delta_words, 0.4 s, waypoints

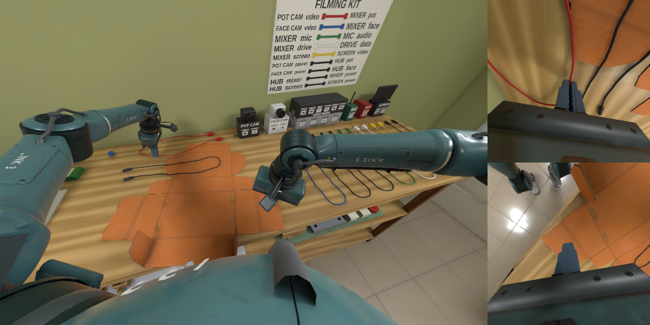R 68 400 242, -15 99 4, -94 -16 31, 0. L -392 474 545, -21 98 -3, 13 -1 -99, 3. Base. Head 12 44. Camera 508, 0 70 72, 100 0 0

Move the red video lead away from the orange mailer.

R right 0 tipaway 0 L left 49 down 14 near 2 tipnear 1 cw 6 tipleft 8 close 3 B500500500
